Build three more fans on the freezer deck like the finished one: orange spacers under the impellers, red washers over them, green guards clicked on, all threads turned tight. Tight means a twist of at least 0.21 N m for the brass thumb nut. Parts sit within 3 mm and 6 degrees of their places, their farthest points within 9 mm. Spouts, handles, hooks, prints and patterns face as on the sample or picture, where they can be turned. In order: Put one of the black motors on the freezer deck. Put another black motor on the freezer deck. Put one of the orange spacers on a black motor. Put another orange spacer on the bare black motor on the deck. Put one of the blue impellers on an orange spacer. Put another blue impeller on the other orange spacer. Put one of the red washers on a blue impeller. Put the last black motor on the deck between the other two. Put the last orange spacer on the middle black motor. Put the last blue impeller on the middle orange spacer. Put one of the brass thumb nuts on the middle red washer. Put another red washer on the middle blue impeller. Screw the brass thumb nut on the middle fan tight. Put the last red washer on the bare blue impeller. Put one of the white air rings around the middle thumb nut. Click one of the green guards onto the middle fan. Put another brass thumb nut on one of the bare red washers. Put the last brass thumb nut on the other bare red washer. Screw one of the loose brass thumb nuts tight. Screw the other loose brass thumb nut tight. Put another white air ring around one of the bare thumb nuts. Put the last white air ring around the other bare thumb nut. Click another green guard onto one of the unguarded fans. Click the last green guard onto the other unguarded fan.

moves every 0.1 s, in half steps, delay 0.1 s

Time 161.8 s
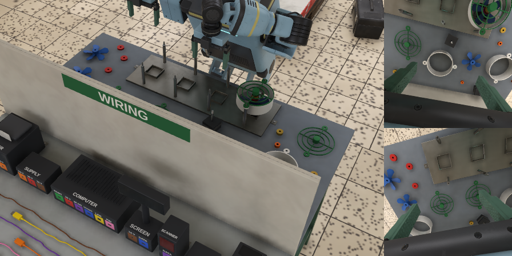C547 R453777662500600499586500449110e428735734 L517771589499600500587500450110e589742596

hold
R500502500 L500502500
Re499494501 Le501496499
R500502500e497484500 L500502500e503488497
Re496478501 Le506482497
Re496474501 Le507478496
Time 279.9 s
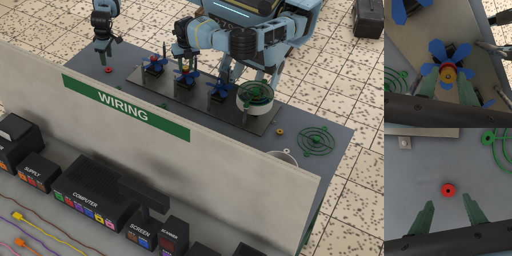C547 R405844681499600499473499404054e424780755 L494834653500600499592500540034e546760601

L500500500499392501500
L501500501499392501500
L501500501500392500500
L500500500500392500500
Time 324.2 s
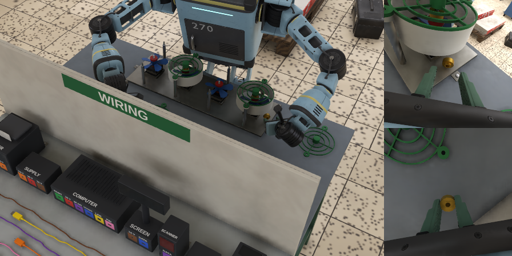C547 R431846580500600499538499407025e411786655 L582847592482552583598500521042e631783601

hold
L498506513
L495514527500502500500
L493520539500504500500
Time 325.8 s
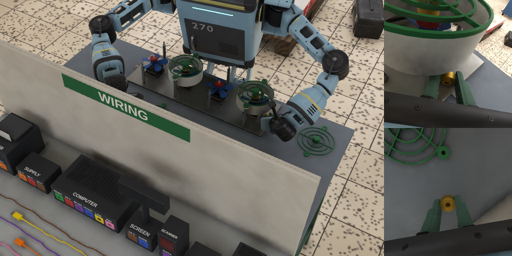C547 R431846580500600499538499407025e411786655 L579854605484552584598500518025e635786604

L502494487
L502488476500498500500
L500482465500490500500
L500482459500484500500
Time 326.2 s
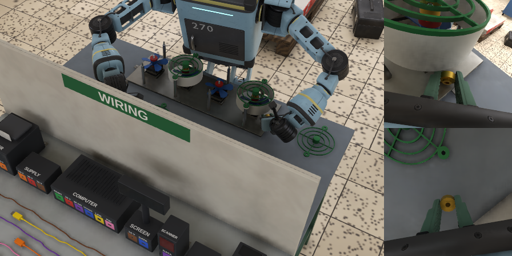C547 R431846580500600499538499407025e411786655 L579853602484552584598500519025e635786604

L497484456500478500500e499490499
L496486455500474500500
L493488455500474500500
L491494456500474500500
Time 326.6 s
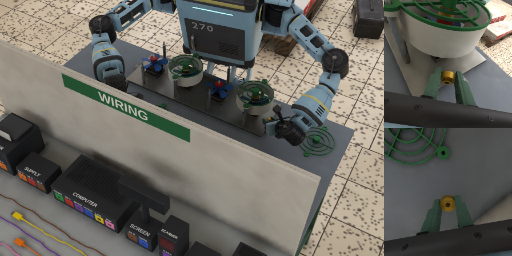C547 R431845580500600499538499407025e412786655 L579849592471552580594500534025e634784603

L489494456500472500500
L489494456500472500500
L486496456500474500500
L484500454500474500500
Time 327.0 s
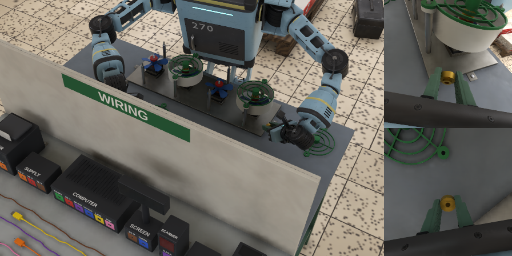C547 R431846580500600499538499407025e412786655 L577848583455552573585500553025e634785603

L486502456500474500500
L484504457500472500500
L484506460500474500500
L486510461500476500500e493502496
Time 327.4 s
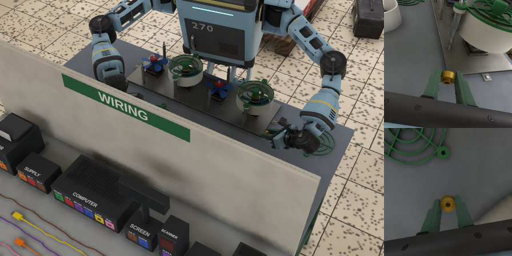C547 R431846580500600499538499407025e412786655 L573848573441551562573500568025e633787603

L487512466500478500500
L488512470500480500500
L489512474500482500500
L491514479499484499500
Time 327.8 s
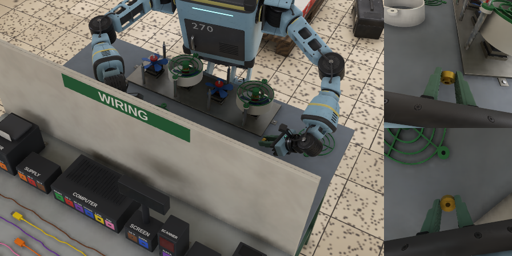C547 R431846580500600499538499407025e411786655 L571850565432551552560500580025e631788602

L493514484497486500500
L496514487499488501500
L496516490500492500500
L496518493
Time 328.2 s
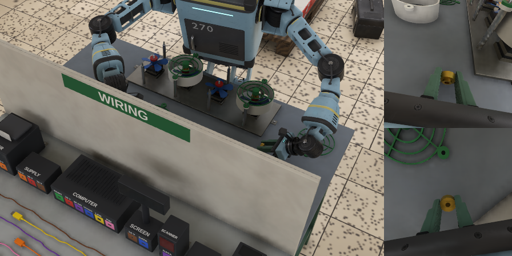C547 R431846580500600499538499407025e411786655 L569853561426552544551501586025e631790602

L497516497500498500500
L499510499
L500504500
hold
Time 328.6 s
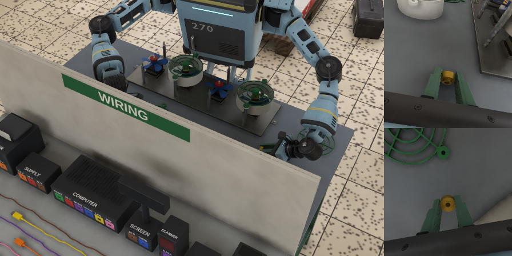C547 R431846580500600499538499407025e411786655 L568856560425552542550501587025e630792602

hold
L501502501500500500519
hold
hold
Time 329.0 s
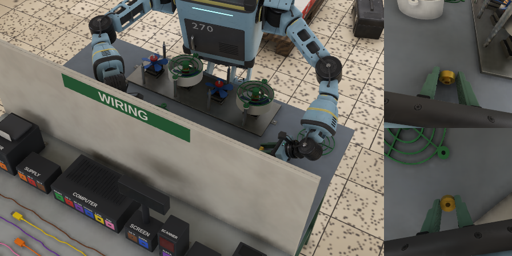C547 R431846580500600499538499407025e411786655 L569857560425552542550501587039e630792602

hold
L499498499500500497500
L499498499497500494500
L499498501492500488500
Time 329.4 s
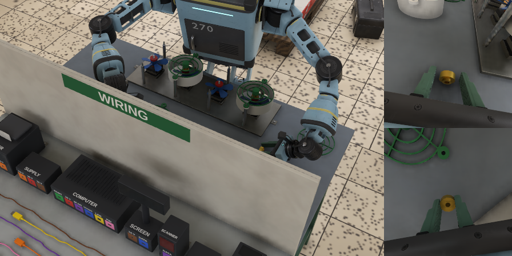C547 R431846580500600499538499407025e411786655 L568856560426553542550501587044e630792602

L501498501488500478500
L501496501485500473500
L500496500482500470500
L501496499480500467500e510452499
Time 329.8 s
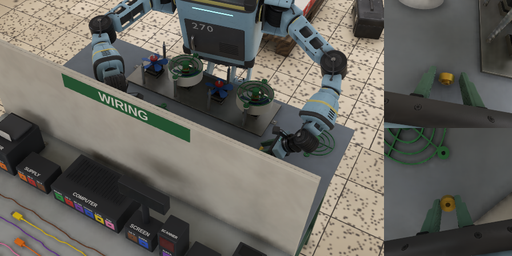C547 R431845580500600499538499407025e411786655 L568856561436568536550501587044e633786603

L501496499481500466500
L500498500481500466500
L501500501483500467500
L500498500481502468500
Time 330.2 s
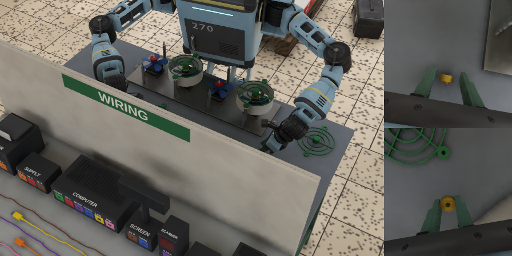C547 R431846580500600499538499407025e411786655 L569856560456586525550500587044e634776603

L500500500480502467500
L500500500481500466500
L501500499481500466500
L501500499481500466500e478484488
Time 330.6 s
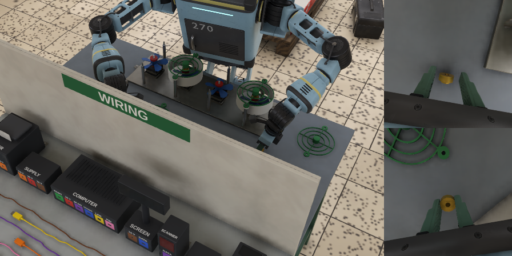C547 R431846580500600499538499407025e411786655 L569855560480597512550500587044e632769601

L503502500481500468500e478496488
L503502500481500468500e473500487
L501502499481500466500
L500504500481500466500e457496480
